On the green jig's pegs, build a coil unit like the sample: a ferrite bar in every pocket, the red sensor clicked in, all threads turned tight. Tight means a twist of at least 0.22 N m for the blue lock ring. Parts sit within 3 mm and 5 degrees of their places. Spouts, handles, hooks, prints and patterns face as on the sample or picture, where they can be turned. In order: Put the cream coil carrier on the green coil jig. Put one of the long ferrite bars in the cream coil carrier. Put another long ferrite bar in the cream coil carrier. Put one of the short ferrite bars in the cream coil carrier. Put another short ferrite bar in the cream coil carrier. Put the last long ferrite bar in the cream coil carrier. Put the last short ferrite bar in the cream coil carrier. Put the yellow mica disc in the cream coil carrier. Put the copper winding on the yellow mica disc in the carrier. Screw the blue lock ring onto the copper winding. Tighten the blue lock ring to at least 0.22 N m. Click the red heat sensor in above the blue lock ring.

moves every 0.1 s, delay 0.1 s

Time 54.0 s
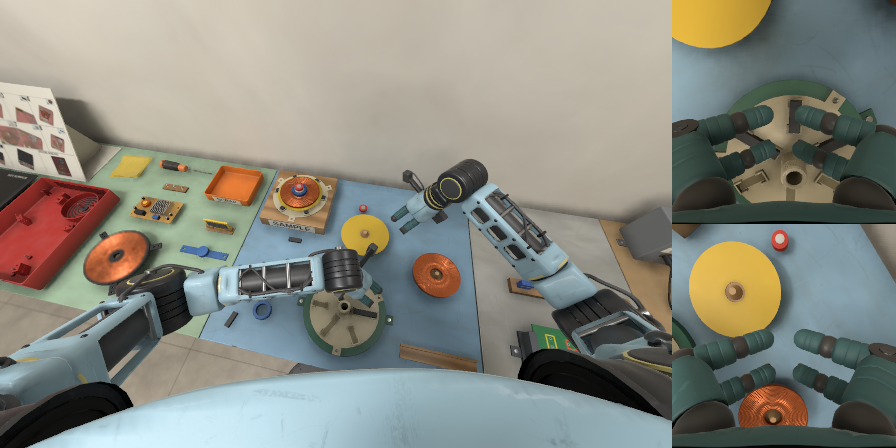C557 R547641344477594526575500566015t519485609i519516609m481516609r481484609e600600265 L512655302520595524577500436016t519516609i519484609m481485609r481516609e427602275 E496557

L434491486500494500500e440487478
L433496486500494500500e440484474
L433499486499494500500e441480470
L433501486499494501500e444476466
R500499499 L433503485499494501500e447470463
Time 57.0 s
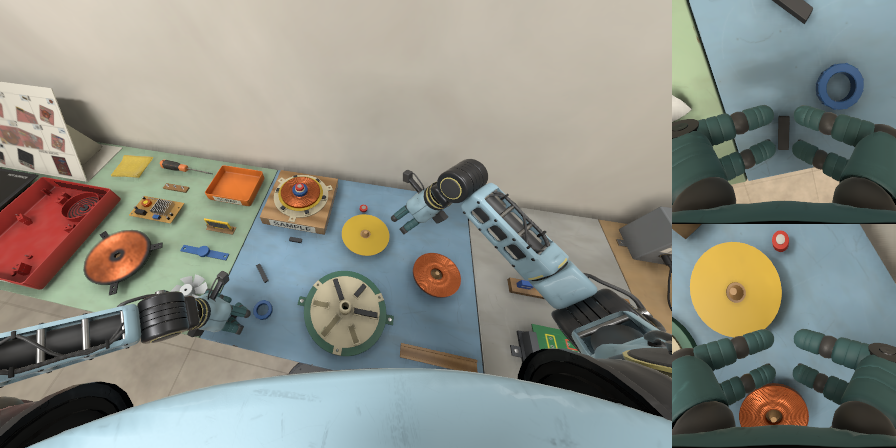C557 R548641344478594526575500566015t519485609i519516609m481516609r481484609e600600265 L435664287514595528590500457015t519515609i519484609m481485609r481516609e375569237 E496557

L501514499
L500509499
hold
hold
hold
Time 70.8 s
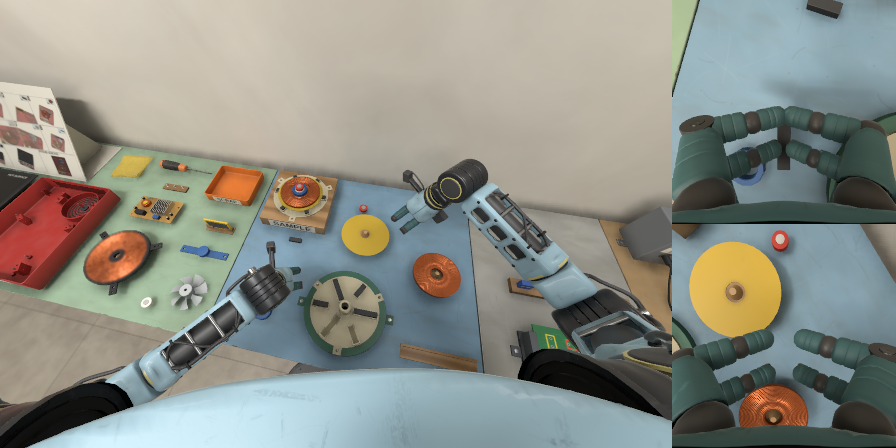C557 R548641344478594526575500566015t519485609i519516609m481516609r481484609e600600265 L465658305490590543599508507000t519506607i519495607m481490609r481510609e411613234 E496557

L536496475502523503500t500502501i500498501e502501503
L536496475502524503500i500498500
L535497475502524503500
L535498475502524503500t500497497i500504496m500506495r500493495
L535499475502523502500t500494496i500508494m500511492r500489492
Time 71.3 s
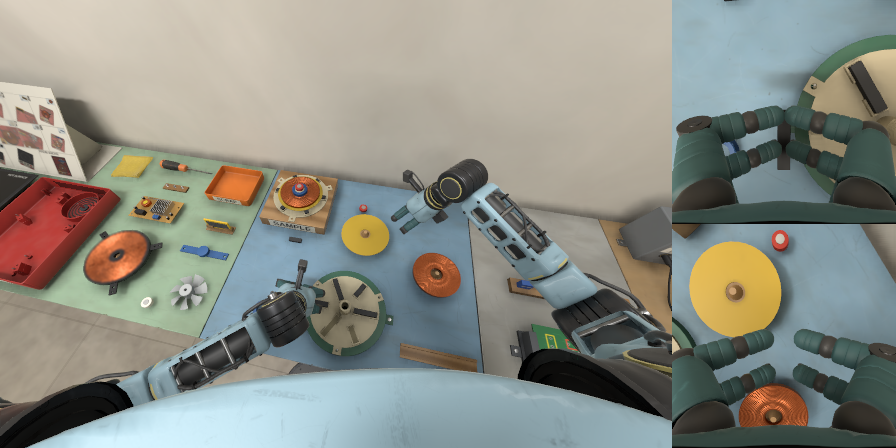C557 R548641344478594526575500566015t519485609i519516609m481516609r481484609e600600265 L481656295501588547596513474000t519508608i519493608m481490609r481510609e412614235 E496557

L536499475502523502500t500494495i500509493m500512490r500488490
L535501475502523502500t500498499i500504498m500508494r500492494
L534502476503523502500t500502501i500498501m500503498r500497498e507502506
L528505480503520501500i500497501
L520506485502515500500t500502501i500498501
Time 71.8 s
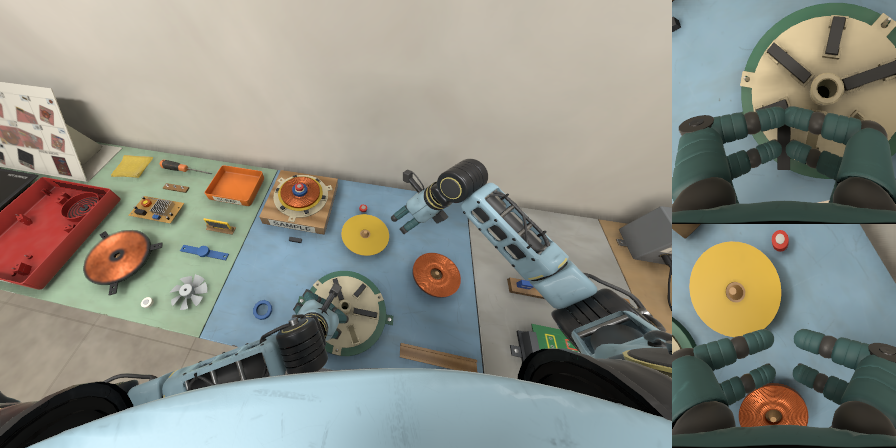C557 R548641344478594526575500566015t519485609i519516609m481516609r481484609e600600265 L494657286512587548583518447000t519507607i519494607m481490609r481510609e415615236 E496557

L511506491501509500500t500499500i500501500m500504497r500496497
L505503495t500496497i500506496m500509493r500491493
Lt500494495i500509493m500512490r500488490
Lt500495496m500512491
Lt500499499i500503498m500508494r500492494
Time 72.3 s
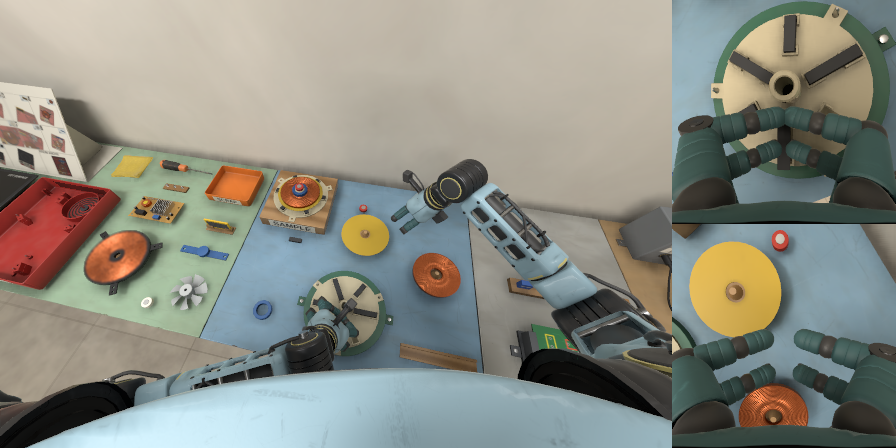C557 R548641344477594526575500566015t519485609i519516609m481516609r481484609e600600265 L500659282518586548575519437000t519506606i519495606m481490609r481510609e416615237 E496557

Lt500502502i500497502m500503498r500497498
L499500500t500503502
L499504500i500497501
L498507500499501500500t500499499i500501499m500504497r500496497
L498508499t500496497i500506496m500509494r500491494
L499507499t500493495i500509493m500512490r500488490
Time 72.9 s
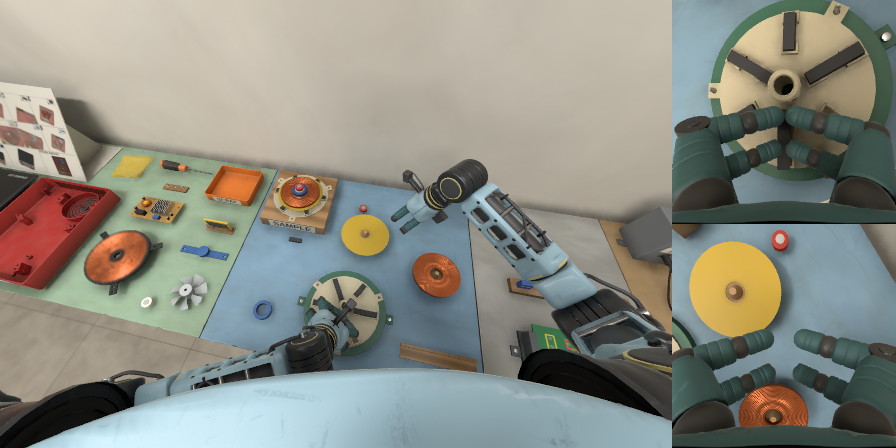C557 R548641344477594526575500566015t519485609i519516609m481516609r481484609e600600265 L500660282518586547575519436000t519508608i519493607m481490609r481510609e416615237 E496557

L500505497i500508494
L500505496t500499499i500502498m500508494r500492494
L499504497496500498500t500502502i500497502m500503498r500497498
L498505499491500496500t500503502m500502498
L498504502486501493500
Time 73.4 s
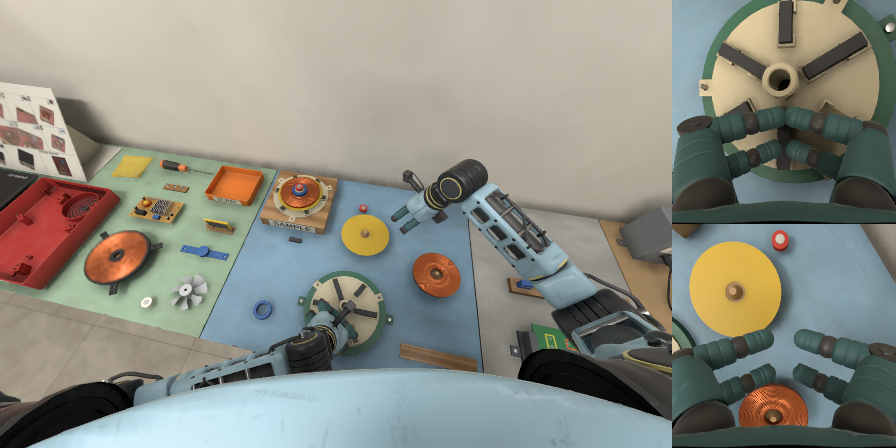C557 R548641344477594526575500566015t519485609i519516609m481516609r481484609e600600265 L500663282520588543575515435000t519508608i519493607m481490609r481510609e415615236 E496557

L498504503485501492500t500499500i500501500m500504497r500496497
L498502502488500494500t500496497i500506496m500509494r500492494
Lt500493495i500509494m500512491r500488491
hold
Lt500498499i500502498m500508494r500492494
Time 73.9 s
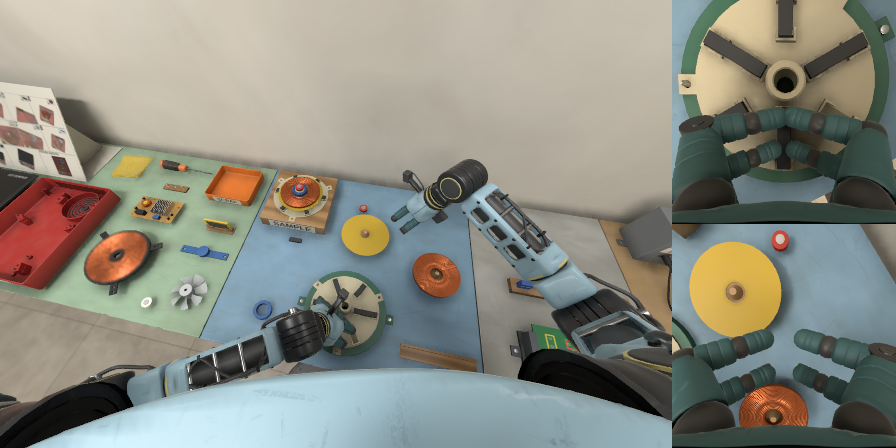C557 R548641344478594526575500566015t519485609i519516609m481516609r481484609e600600265 L499664282527592530575500434000t519506607i519495606m481490609r481510609e413614238 E496557

Lt500502502i500497502m500503498r500497498
Lt500503501i500496502r500498498
Rt500489501i500510501m500510501r500490501 Lt500503501m500502499
Rt500478510i500523512m500523512r500477512 Lt500505500i500495501m500499499r500501499
Rt500474520i500525521m500525521r500475521 Lt500507501i500493502m500495500r500504500
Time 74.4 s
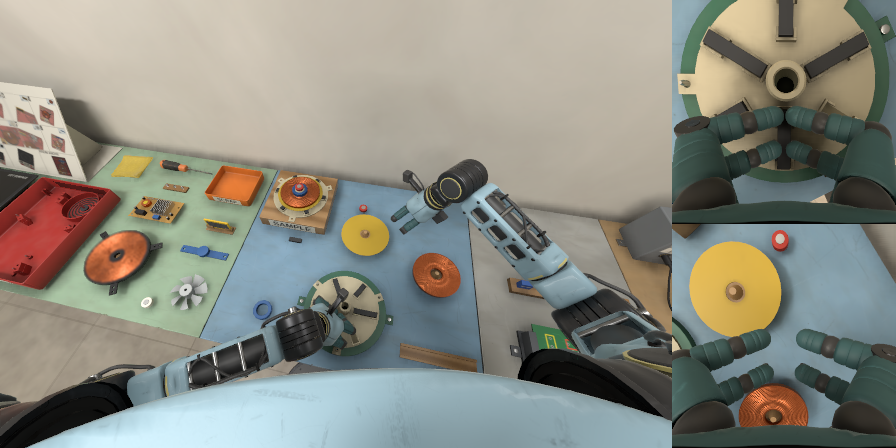C557 R548641344477594526575500566034t519474613i519524613m481524613r481476613e600600265 L499664282527592530575500434003t519510608i519491608m481490609r481510609e413614238 E496557

Rt500480518 Lt500506501i500493501m500494500r500506500
Ri500512510m500512510r500488510 L500499499i500495501
Ri500506504
Lr500501500
Li500501500
R496498499 L499496499t500499500i500501500e498499504
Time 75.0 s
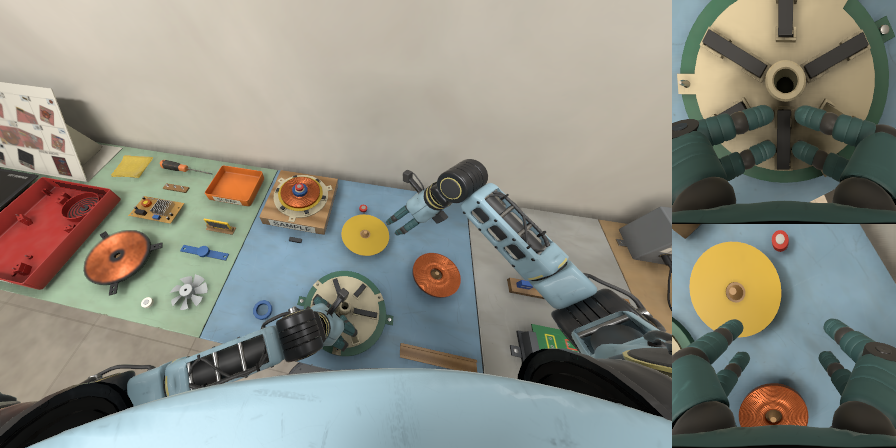C557 R548641344477594526575500566075t519454631i519546631m481545631r481455631e600600265 L500664282527592530575500434016t519516609i519484609m481485609r481516609e413614238 E496557

R489497500502499498500 L499488500
R475497502505498496500 L490480504
R459498504508497493500 L476472513500499500500
R445500505510496492500 L460470521499499501500
R435502506512495491500 L449471528499498501500
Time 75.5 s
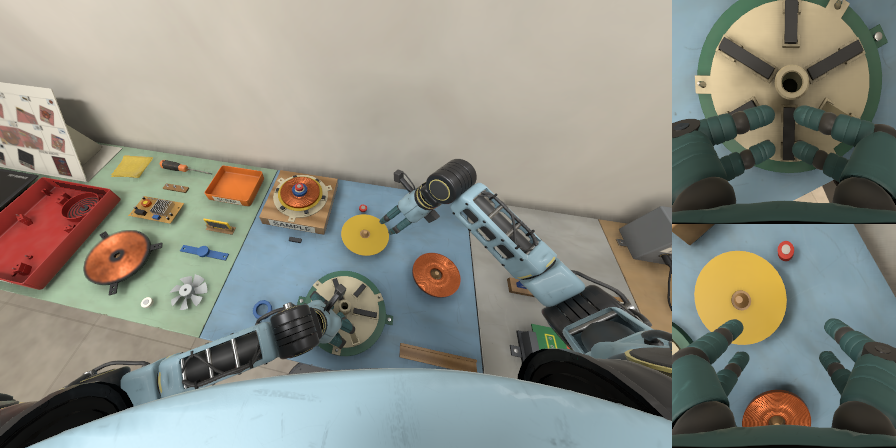C557 R539640345482593531574492567075t519454631i519546631m481546631r481455631e593602270 L495657284526592530575500434014t519515609i519485609m481484609r481516609e408611240 E496557

R431504506514495491500 L443475531499498501500e458470509
R430505506515495491500 L441478533499498501500
R430506506515495491500 L440480533499498501500
R430507506515494491500e450505517 L440481533499498501500
R431508506516494492500e449502515 L440482533499498502500
